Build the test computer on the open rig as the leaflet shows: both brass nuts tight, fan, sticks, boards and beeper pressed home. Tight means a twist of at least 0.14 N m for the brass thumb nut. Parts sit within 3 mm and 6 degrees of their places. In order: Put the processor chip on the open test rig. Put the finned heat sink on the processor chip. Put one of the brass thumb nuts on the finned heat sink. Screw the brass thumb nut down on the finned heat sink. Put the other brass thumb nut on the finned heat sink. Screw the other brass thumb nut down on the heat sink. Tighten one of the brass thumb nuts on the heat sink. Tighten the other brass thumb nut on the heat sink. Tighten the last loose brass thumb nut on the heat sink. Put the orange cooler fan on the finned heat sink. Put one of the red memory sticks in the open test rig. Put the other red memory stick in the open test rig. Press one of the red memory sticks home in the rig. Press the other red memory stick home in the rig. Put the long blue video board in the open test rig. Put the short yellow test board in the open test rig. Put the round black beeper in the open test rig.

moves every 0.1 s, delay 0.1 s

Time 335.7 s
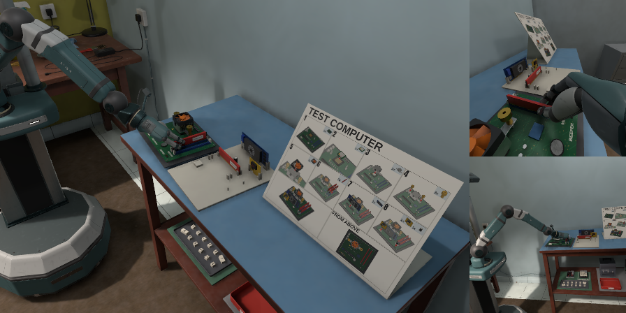C536 R452670502560572535552497415005t516536624i522556626m504556625e336583527

hold
Rt500499500i500504500
Rm500501500
R500500500i499501500m500501500
R500495500t499500500
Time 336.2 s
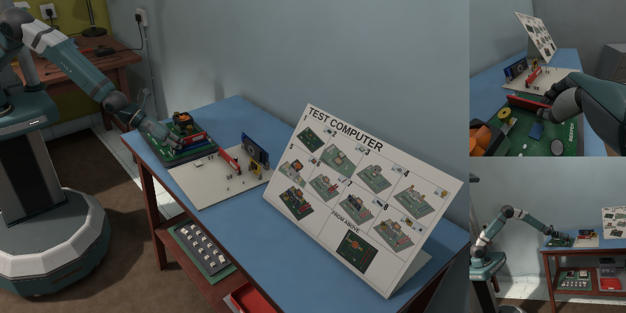C536 R452671502560572535552497415012t516533624i522561626m504559625e337583527

R500488500t499497500i500502499m500504500
R499480500
R499476500
R500483500
hold
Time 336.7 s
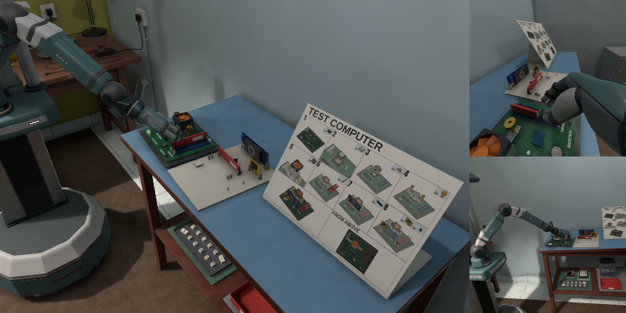C536 R452661502561572535552497415018t515530624i522563625m504563625e333579528

hold
hold
hold
B504500500
B511500500
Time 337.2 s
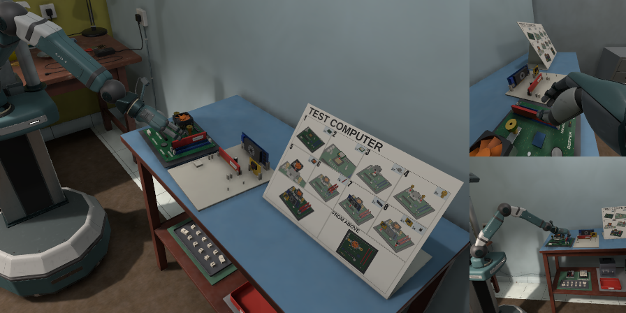C536 R452661502560572535552497415018t515530624i522563625m504563625e333579528

B520500500
B527500501
B535500501
B542500501
B549500501
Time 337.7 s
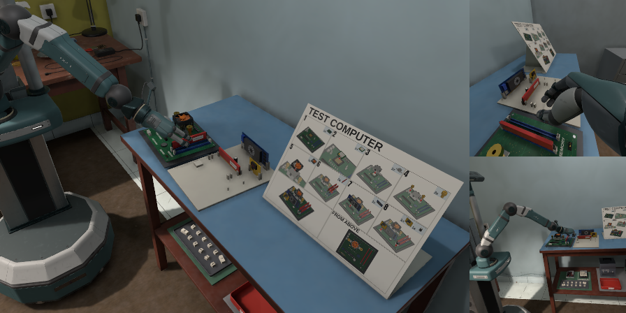C536 R460661492560572535552497415018t515530624i522563625m504563625e340579519

B554500501
B559500501
B564500501
B568500501
B570500501
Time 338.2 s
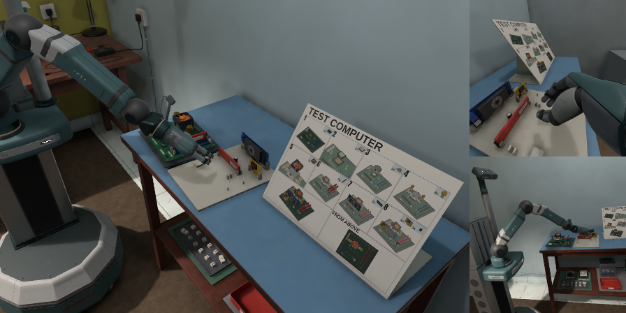C536 R482661464560572535553497415018t515530624i522563625m504563625e362579490

B571500501
B572500501
B573500501
B572500501
B570500501
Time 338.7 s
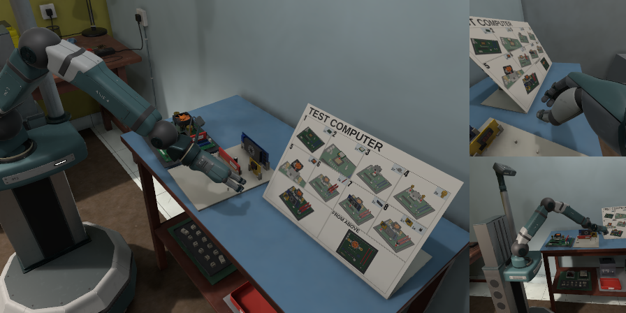C536 R503661438560572535553498415018t515530624i522563625m504563625e381579466

B567500501
B563500501
B559500501
B553500501
B547500501
